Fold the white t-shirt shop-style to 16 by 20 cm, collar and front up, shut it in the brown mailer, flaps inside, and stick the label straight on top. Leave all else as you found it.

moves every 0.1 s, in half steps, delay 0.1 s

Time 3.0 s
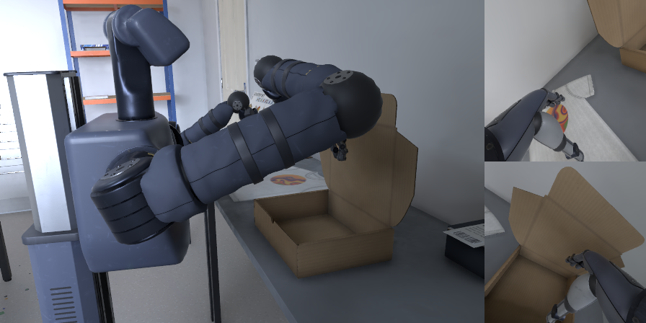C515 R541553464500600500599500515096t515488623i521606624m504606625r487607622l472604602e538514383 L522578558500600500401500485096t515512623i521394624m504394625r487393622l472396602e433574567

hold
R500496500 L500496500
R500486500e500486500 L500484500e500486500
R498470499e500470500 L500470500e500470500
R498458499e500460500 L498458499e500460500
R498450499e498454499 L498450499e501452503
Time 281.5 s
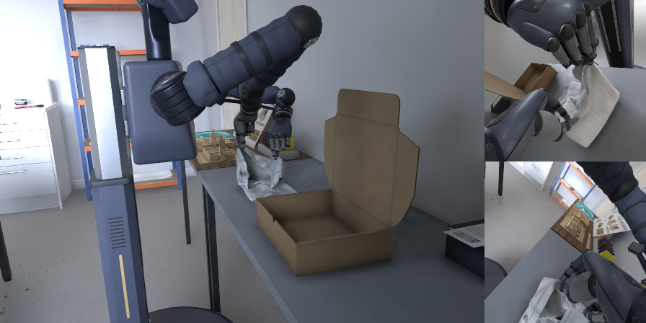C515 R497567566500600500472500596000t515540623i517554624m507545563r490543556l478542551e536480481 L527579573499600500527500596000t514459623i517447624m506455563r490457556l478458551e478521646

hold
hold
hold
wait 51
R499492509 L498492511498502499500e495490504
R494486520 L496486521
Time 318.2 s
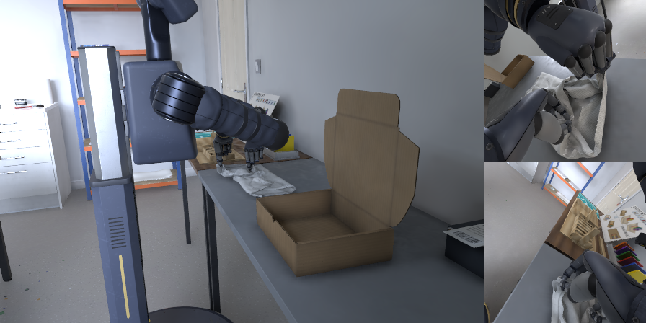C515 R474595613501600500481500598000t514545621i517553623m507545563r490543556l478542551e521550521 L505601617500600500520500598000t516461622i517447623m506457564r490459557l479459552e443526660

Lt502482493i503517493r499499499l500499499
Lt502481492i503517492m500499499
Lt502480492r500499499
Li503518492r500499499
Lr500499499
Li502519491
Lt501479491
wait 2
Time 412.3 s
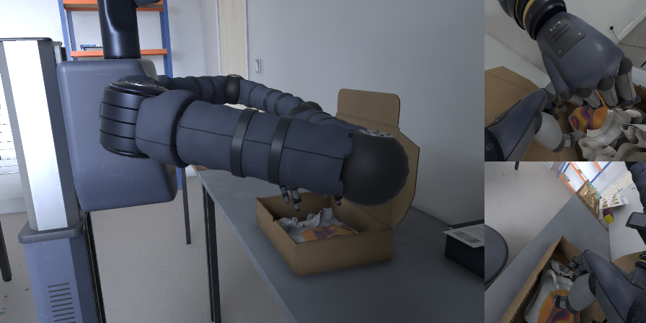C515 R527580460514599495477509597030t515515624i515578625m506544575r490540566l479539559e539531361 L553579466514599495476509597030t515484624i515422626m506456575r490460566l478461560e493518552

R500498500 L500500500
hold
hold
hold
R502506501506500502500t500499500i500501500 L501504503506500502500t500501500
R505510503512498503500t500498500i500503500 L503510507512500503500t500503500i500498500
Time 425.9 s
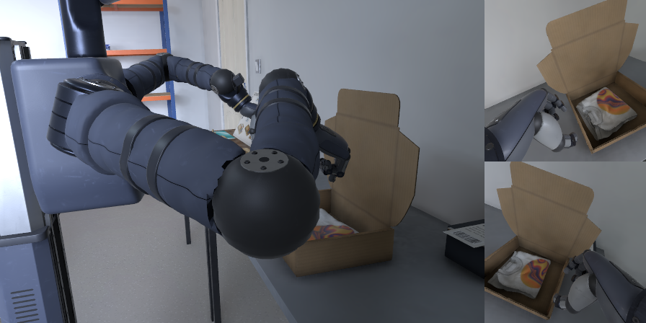C515 R537555428491594533597500525029t515516624i515578625m506544575r490540567l479539559e506529328 L517555500508594466403499476030t516484624i515422626m506456574r490460566l479461560e436500571

L510502492489504502500e506526502
L511498490486506503500e505530503
L514498490483506504500e505534503
L515496491481506504500e501540506
L518494495477506502500e501546503
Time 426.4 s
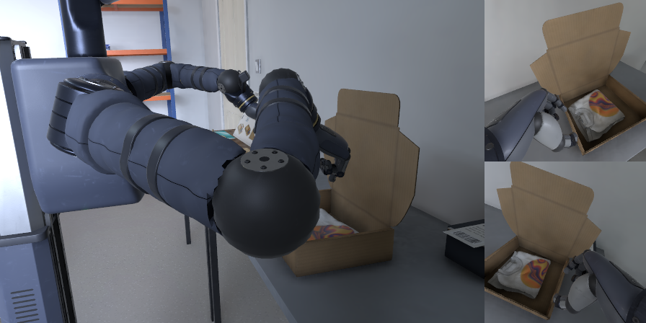C515 R537555428491594533597500525029t515516624i515578625m506544575r490540567l479539559e506529328 L520555497502589454402493481030t516484624i515422626m506456574r490460566l479461560e437509572

L520492498476504501500e498546503
Re500502500 L521490504472504499500e493546503
L521488511471502498500e490546501
L523486519471500498500e485552502
L524484529470498495500e484552499
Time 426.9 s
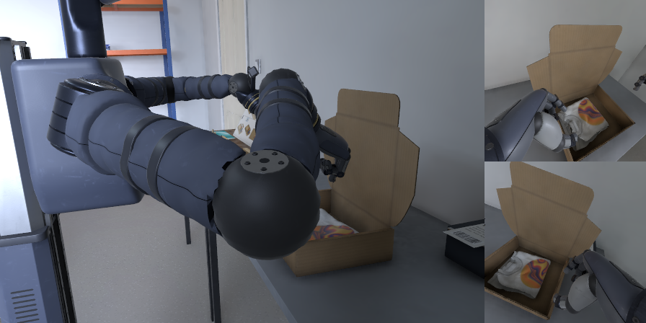C515 R537555428491594533597500525029t515516624i515578625m506544575r490540567l479539559e506529328 L526552497500574433401488488030t516484624i515422626m506456574r490460566l479461560e435523572

L523486538472496492500e476544501
L522486547473492490500e478542498
L520486555475490491500e472538499
L518490561476490489500e473536497
L516492565479488489500e473532497
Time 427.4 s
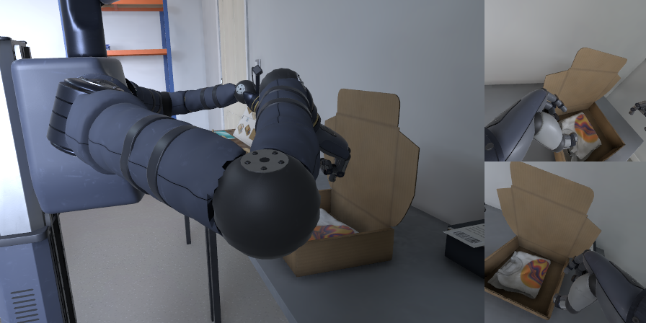C515 R537555428491594533597500525029t515516624i515578625m506544575r490540567l479539559e506529328 L533547509509554416402492484030t516484624i515422626m506456574r490460566l479461560e428534572

L511494564480486490500e473526497
L507494564484486492500e473524497
L505496560486486491500e476520497
L503498554489488491500e481514497
L502498546493490493500e485510498
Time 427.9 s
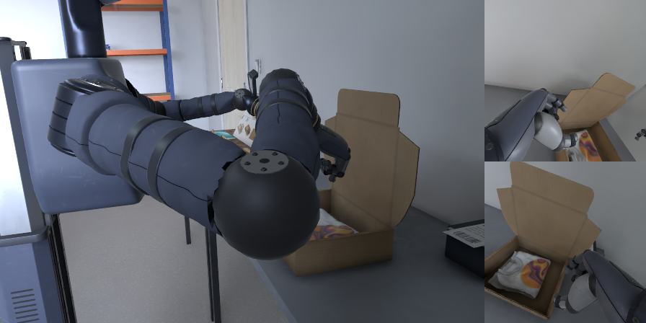C515 R537555428491594533597500525029t515516624i515578625m506544575r490540567l479539559e506529328 L536545527525539411404498473030t516484624i515422626m506456574r490460566l479461560e421540571

L501500536495492497500e487508499
L499500523497494498500e491506499
L500500512497496498500
L500500504
hold
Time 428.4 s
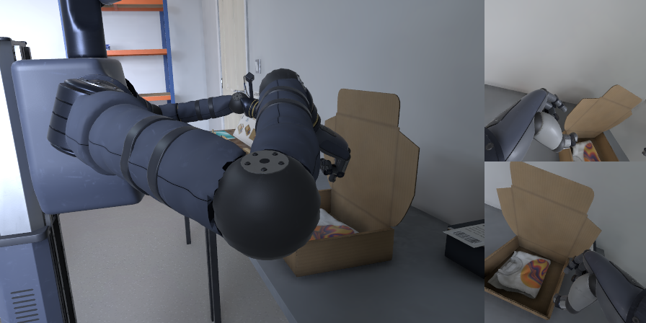C515 R537555428491594533597500525029t515516624i515578625m506544575r490540567l479539559e506529328 L536544534531534411406500467030t516484624i515422626m506456574r490460566l479461560e419541571

hold
R500498500 L501500498
R508484498504500500500 L506500499
R518468497506500502500t500501500i501499500 L509500501i500501500
R528452497510500504500t499500500i500499500 L512498500
R535438496514500504500i500499500 L517498499
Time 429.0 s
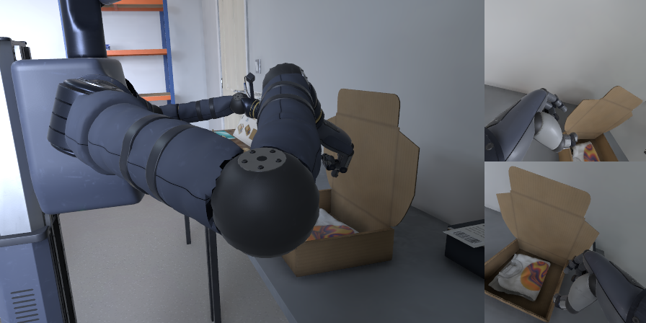C515 R539550428490593536597500525029t515517624i515577625m506544575r490540567l479539559e506528327 L538545534531534411406500467030t516484624i515423626m506456574r490460566l479461560e421542571

R538434496515500502500 L519500500t500499500
R537436495514500504500t500501500i500499500 L519500500i500501500
R537434495512500503500 L519500500t500495499i500506499r500500499l500500499
R537434498513500501500e509482508 L517500499502500501500t499500500i500501500r501500500l500500499
R540438504514500500500e513486513 L517500499t499500500m500500501l500500501
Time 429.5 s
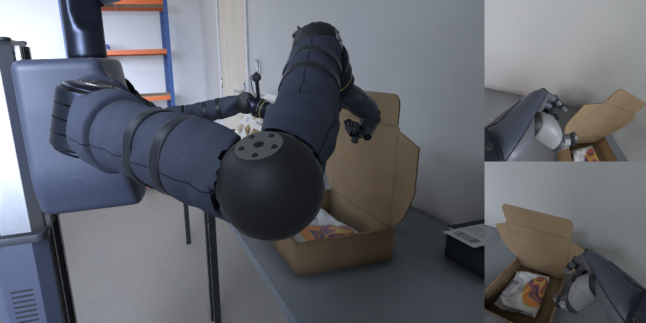C515 R550532427488587548597500525028t515517624i515576625m506544575r490540567l479539559e507523328 L543545534531534411406500467025t516482624i515426625m506456574r490460566l479461559e427544570

R543442511513500499500e519490519 L520500498l500500501
R545444515512500496500t500505500i500495500m500500499r500500499 L524502496t500499500r499500500
R546444520513500494500t501500500i500499500 L525504497i500501500
R546448520513500494500t500500501 L524502496
R548454521510500495500t500499500 L522502495
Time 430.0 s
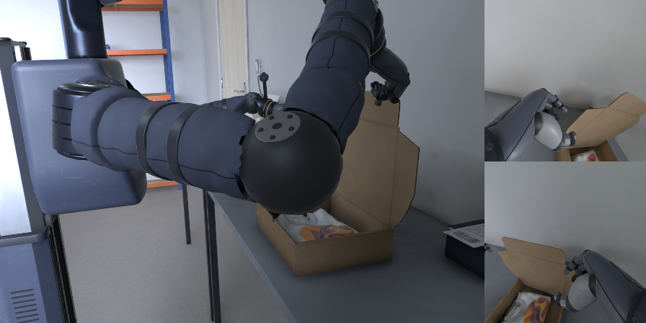C515 R562515431490581558597494525025t515519624i515574625m506544574r490540566l479539559e514521336 L549545533531535411405500467027t515482624i515424626m506456575r490460566l479461560e433546568

R556472524m500500501 L521504492
R562494530 L521504492
R556504528501502498500 L518504490
R542504520 L513502494
R521502508 L505498496
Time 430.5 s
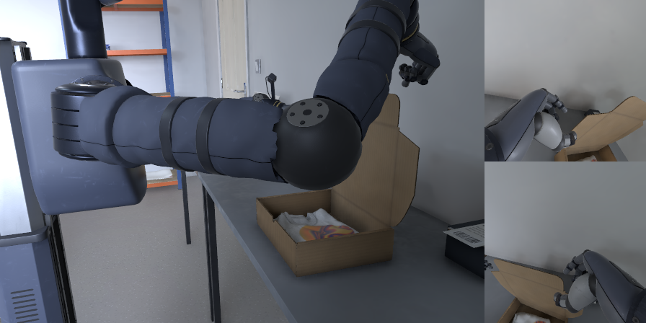C515 R577511438491579561597492525025t515519624i515575625m506543575r490540566l479539559e520520347 L555546531531535411406500467026t515482624i515425626m506457575r490460566l479461560e439547566

L499498497
hold
L500500500
hold
hold
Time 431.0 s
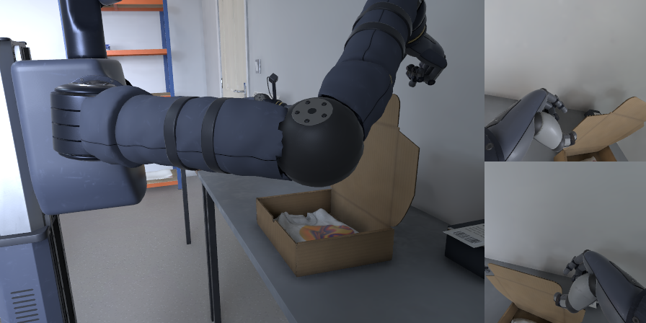C515 R579511439492579561597491524026t515519624i515575625m506543575r490540566l479539559e521520347 L555546531531535411406500467026t515482624i515425626m506457575r490460566l479461560e439547566

R497508508t500503500i500497500m500500499
R498516515t500512498i501488498m500500497r500500498l500500498
R497522519t500502500i500498500m499500500r500500501l501500500
R498522518t501510498i501490498m500500499r500500499l500500499
R496522517t500499501i500500501m500500502r500500501l500500501
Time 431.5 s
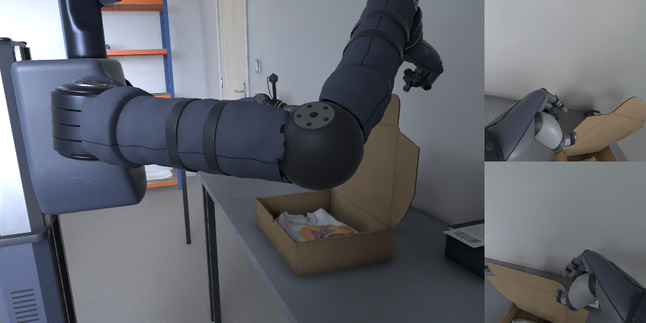C515 R578515442492579561597491524016t515525624i515569625m506543573r490540565l479539559e521522349 L555546531531535411406500467026t515482624i515425626m506457575r490460566l479461560e439547566

R496522517t500504499i500495499m500501500r499500500e501504503
R496520517t501514496i502486496m500500498r500501498l500500498
R496520517t500501500i500499500m500500501r500500501l500500501
R498514511t501509498i501491498m500500499r500500499l501500499
Rt502518494i503483493m500500497r500500497l501501498
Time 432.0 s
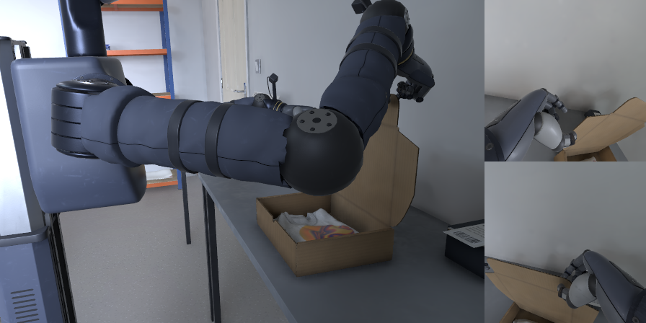C515 R578521447492579561597491524003t516534622i517560623m506543573r490540565l478539559e521524350 L555546531531535411406500467026t515482624i515425626m506457575r490460566l479461560e439547566

Rt499494502i498507502m500500501r500500501l500500501
Rt498487504i497514504r500500502l500500502
Rt498485504i496515504
Rt499494501i498504501r500500501l500500501
Rt500508500i500494500
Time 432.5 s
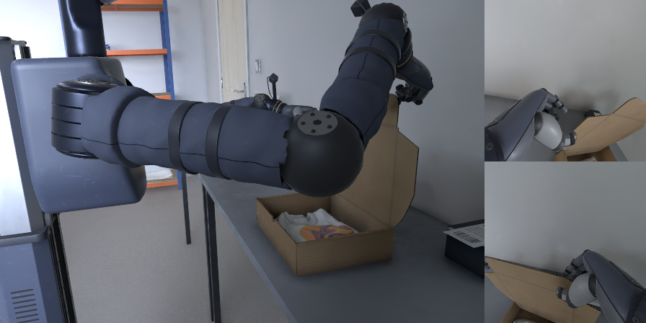C515 R578521447492579561597491524014t515526625i515568626m506544574r490540566l479540559e521524350 L555546531531535411406500467026t515482624i515425626m506457575r490460566l479461560e439547566

Ri501492499
Ri501492500
Rt500506500i500494500
Rt500505500i500494500
Rt500505500i501493500
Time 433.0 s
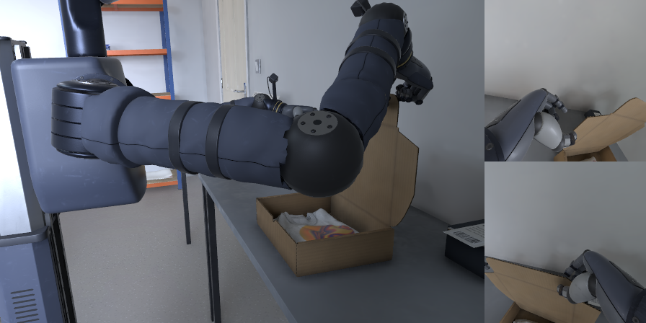C515 R578521447492579561597491524000t515537625i516557626m506544574r490540566l478539560e521524350 L555546531531535411406500467026t515482624i515425626m506457575r490460566l479461560e439547566

Rt500503499
Rt500507497i501493497m500500499r500500499l501500499
Rt501514495i502487495m500500497r500500497l501500497
Rt502519493i503483493
Rt502518493m500500497r500500497l501500497
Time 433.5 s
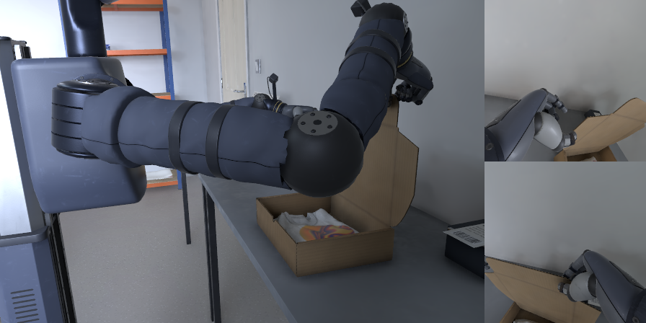C515 R578521447492579561597491524000t515540624i516553626m506544572r490540564l479539558e521524350 L555546531531535411406500467026t515482624i515425626m506457575r490460566l479461560e439547566

Ri503483493m500500497r500500497
Rm500500497r500500497l500500498
Rm500500497r500500497l500500498
hold
Rm500500497r500501497l500501498
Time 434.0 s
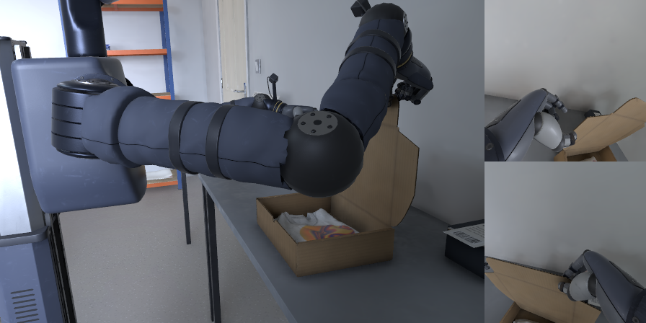C515 R578521447492579561597491524000t515541624i516553626m506544566r490540559l479540553e521524350 L555546531531535411406500467026t515482624i515425626m506457575r490460566l479461560e439547566

hold
Rt502516494m500500497l500501498
Rm500501498r499501499
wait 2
R498500499503500495500m500501499r500501499l500501499
R497500498505500489500
R493500496505500482500
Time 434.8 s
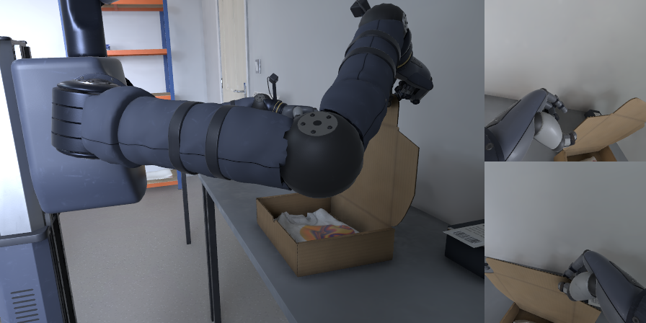C515 R578521447494578562596488524000t515541624i516553626m506545563r490542556l478542551e521525348 L555546531531535411406500467026t515482624i515425626m506457575r490460566l479461560e439547566

R490500496505500477500
R489500498506498475500
R492502497506498475500
R490502496506500475500
R488502497508500477500
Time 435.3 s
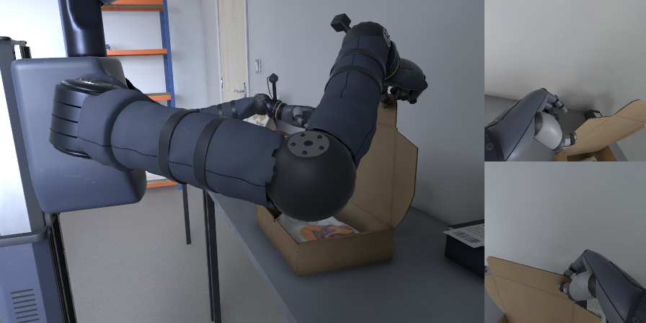C515 R576521446510574566591466524000t516541624i516553626m506546563r490542556l478542551e517530342 L555546531531535411406500467026t515482624i515425626m506457575r490460566l479461560e439547566

R488504497509500475500
R488506497507500474500
R486506496506500475500
R488508497506500475500
R488510497506500475500
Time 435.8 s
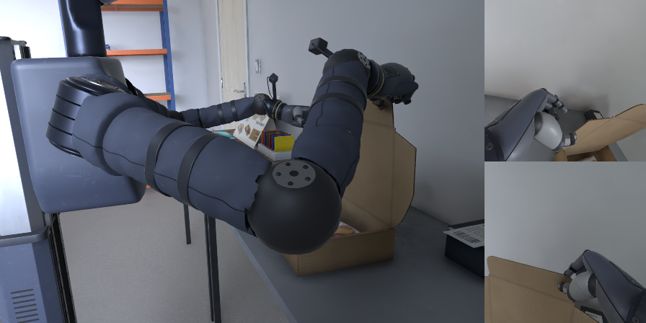C515 R573521445527565571580444521000t516540624i516554626m506546563r490542556l478542551e512537337 L555546531531535411406500467026t515482624i515425626m506457575r490460566l479461560e439547566

R488512497506500475500
R489514498508500477500e480536490
R489516498508500477500e478540493
R491520499506502475500t499516494i503481492r500501500e477550499
R493522500507502474500
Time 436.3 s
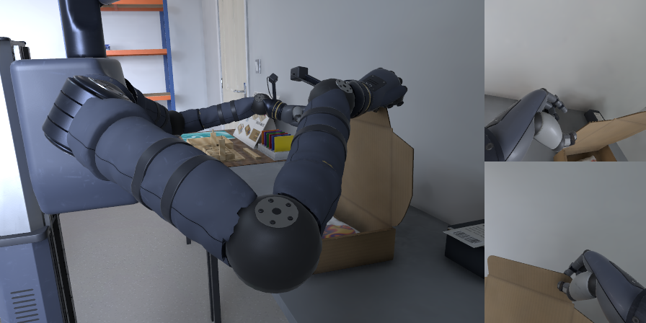C515 R569522444541553575565426517000t517541624i517555626m506546563r490542556l478542551e506546334 L555546531531535411406500467026t515482624i515425626m506456575r490460566l479461560e439547566

R494524501507500474500
R494522501506500475500t494516493
R494524501506502475500
R496526502506502475500
R498528503506502475500t494515494
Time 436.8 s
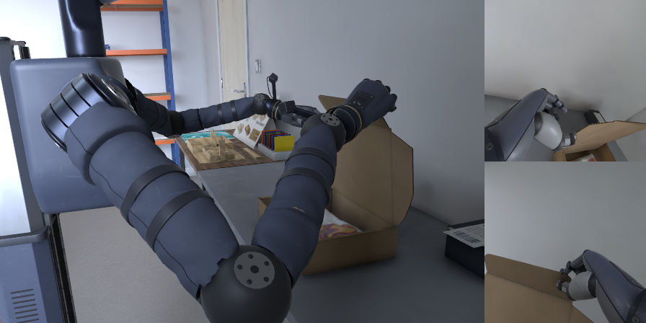C515 R567525444552537577545412512000t521541624i525555626m506546563r490543556l478542551e498562338 L555546531531535411406500467026t515482624i515425626m506457575r490460566l479461560e439547566

R501528503506500475500
R502526504506500480500
R503524502503502488500t496514495i495480491
R505518503502502494500
hold
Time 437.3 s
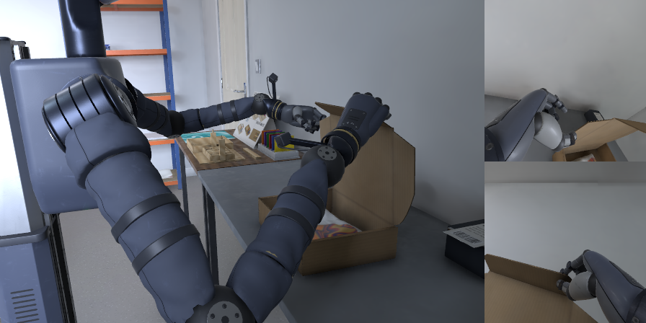C515 R565528444557523579529404507000t517543623i519556626m506546563r490543556l478542551e490576346 L555546531531535411406500467026t515482624i515425626m506457575r490460566l479461560e439547566

Rt501512495
hold
hold
R507516500499500497500
R510520499500500493500
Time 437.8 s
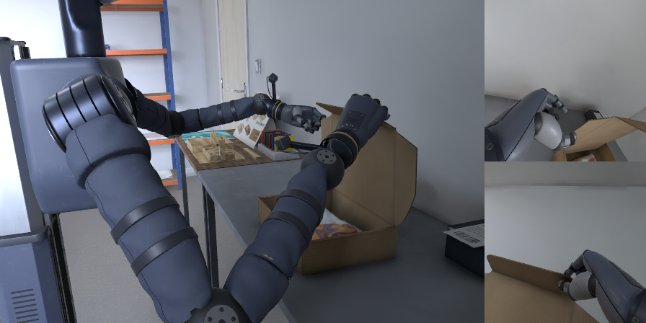C515 R565528444558521579527404506000t516543623i516555626m506546563r490543556l478542551e489577347 L555546531531535411406500467026t515482624i515425626m506457575r490460566l479461560e439547566

R513526499502500489500
R514530500504498483500
R514532500504498483500
R513532501505500484500
R513532501506502483500
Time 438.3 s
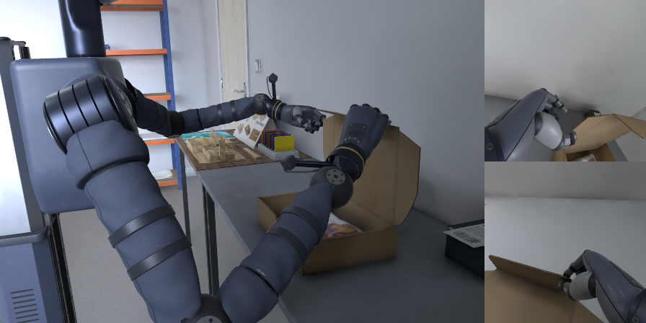C515 R566533444558510581512401504000t515543623i516555626m506546563r490543556l478542551e483586358 L555546531531535411406500467026t515482624i515425626m506457575r490460566l479461560e439547566

R513530501505502482500
R516530501504502483500
R518530502505500484500e490518553
R521530501505500484500
R521528504505502484500
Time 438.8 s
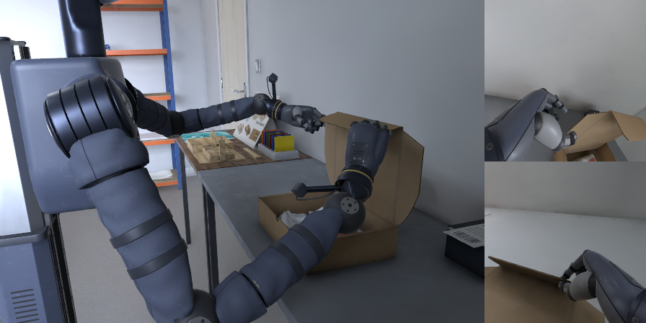C515 R569538445559495581493400499000t514542624i516555626m506546563r490543556l478542551e480592372 L555546531531535411406500467026t515482624i515425626m506456575r490460566l479461560e439547566

R521528504504502486500
R522526502503500488500
R521524501503500492500
R516520501503502495500e511496509
R512518500
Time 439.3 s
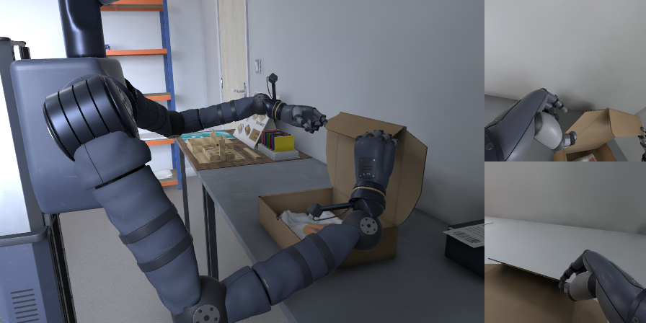C515 R572542446557483580479402494000t514542624i516555626m506546563r490543556l478542551e483591379 L555546531531535411406500467026t515482624i515425626m506457575r490460566l479461560e439547566

hold
Rt505513495
hold
R507510497
R505506496
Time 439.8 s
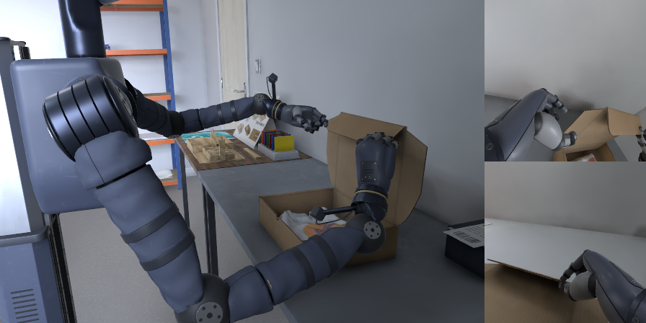C515 R573542446557482580478403494000t514541624i516555626m506546563r490543556l478542551e483591379 L555546531531535411406500467026t515482624i515425626m506457575r490460566l479461560e439547566

R500502496497502508500e497500482
R498498496
R498498496497500508500
R498496496496500510500
R498494496498502511500
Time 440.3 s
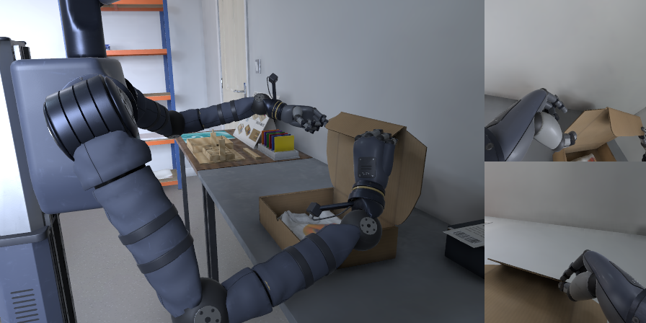C515 R571540446558486580482402495000t515541624i516555626m506546563r490543556l478542551e482591375 L555546531531535411406500467026t515482624i515425626m506457575r490460566l479461560e439547566

R498494496499502509500
R498494496499500509500
R499498497498500506500
hold
hold
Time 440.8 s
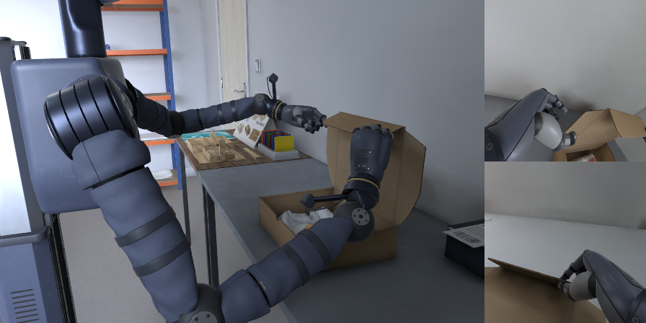C515 R570538445558490581487401497000t515541624i516554626m506546563r490543556l478542551e481591372 L555546531531535411406500467026t515482624i515425626m506457575r490460566l479461560e439547566

R506504499
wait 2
R504502498t503511496i503485494
R501500498t501504499i501495498
R501500498t500499500i499501500
R501500498i499500500
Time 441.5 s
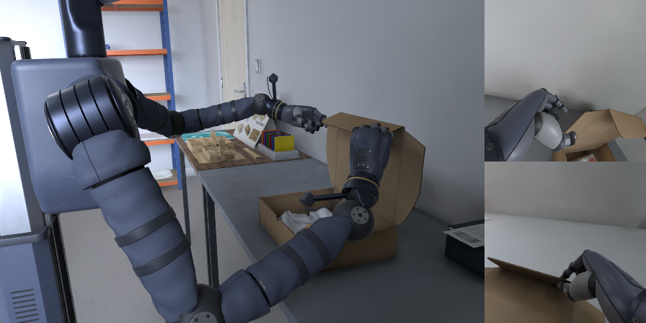C515 R570538445559490580487401497000t516541624i517556626m506546563r490543556l478542551e481591372 L555546531531535411406500467026t515482624i515425626m506457575r490460566l479461560e439547566

R502498497t499498500i499500500
R500498496t500499500i500498499
R498498496t500495500i500503499m500500501
R498500496t500496500i500501498m500500502r500499502l500499501
R498500496t500488500i499509497m500498506r500500504l501497503
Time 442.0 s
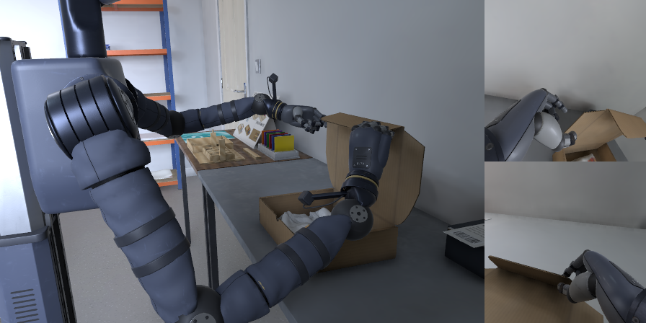C515 R569537444559490580488401497002t515536624i516562626m506546564r490543557l478542551e481591371 L555546531531535411406500467026t515482624i515425626m506457575r490460566l479461560e439547566

R498500496t500488500i499511497m500499504r500499504l500499504
Rt500490500i499511498m500499506r500497504l500499503
R499498497m500500505r500498504l500501504
Ri500502500m500499505r500499505l501499504
Ri500499501m500500503l501499504
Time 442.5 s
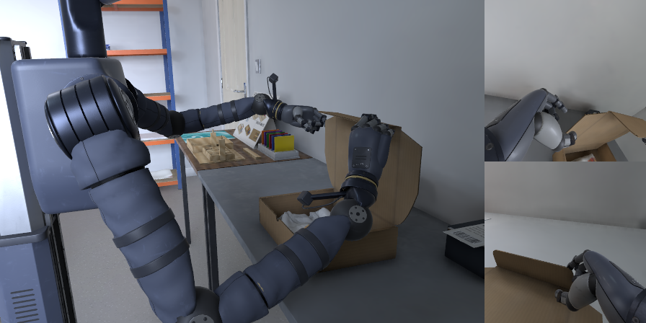C515 R569537444559490580488401497021t515524624i515576623m506544573r490540564l478540557e480591370 L555546531531535411406500467026t515482624i515425626m506457575r490460566l479461560e439547566

Ri500497501
Ri500496501
R500502500i500495501
Ri501494500
Ri501493500
hold
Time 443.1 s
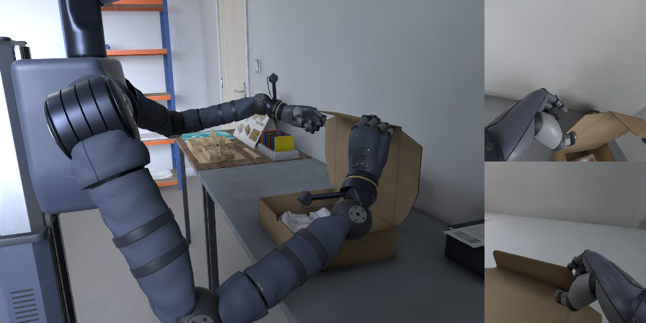C515 R569537444559490580488401497020t515524624i515573625m507544574r490540566l479539560e480591370 L555546531531535411406500467026t515482624i515425626m506457575r490460566l479461560e439547566

Ri500494500
hold
R498502499t500499500
R491502487498498503500i501497499
R483502475497494508500t500497500i501499499
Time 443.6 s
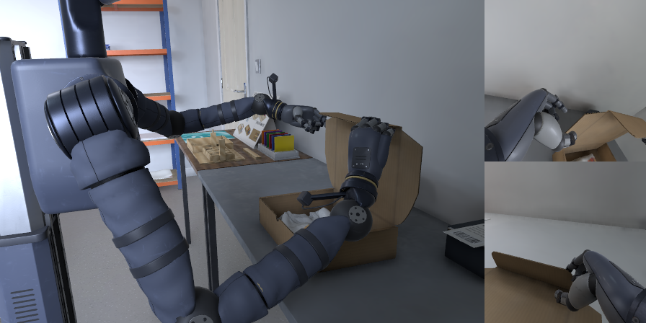C515 R568537443559491580488401497019t515523624i515570626m507544574r490540566l479539560e479591368 L555546531531535411406500467026t515482624i515425626m506457575r490460566l479461560e439547566

R473502461497492512500
R469502452495492516500i500501500
R480502461493500519500
R494502475491508522500i500501500
R502502482491512522500i500502500
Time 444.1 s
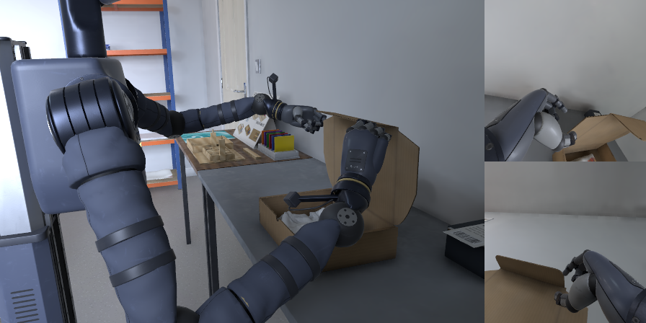C515 R562538433557504582503400502022t515520624i515571625m507544574r490540566l479539560e474587351 L555546531531535411406500467026t515482624i515425626m506457575r490460566l479461560e439547566

R504504483491512522500
R504504483491514522500
R503504481491514522500t500499500
R505502482491514522500
R505502484489512524500
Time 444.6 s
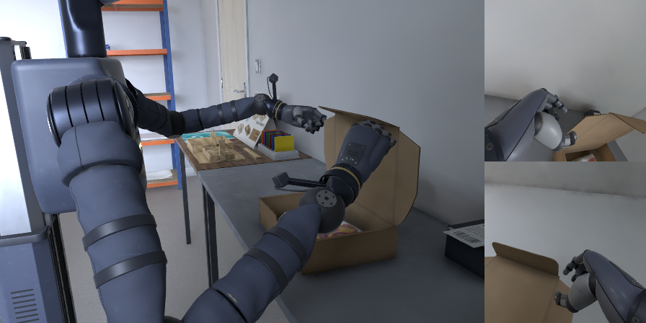C515 R564540428563524574526404509023t515520624i515573625m507544574r490540566l479539560e474579338 L555546531531535411406500467026t515482624i515425626m506457575r490460566l479461560e439547566

R504502483489512524500
R504504483491514522500i499501500
R505502484493512522500
R507502485497510524500i500501500
R508504488501508524500
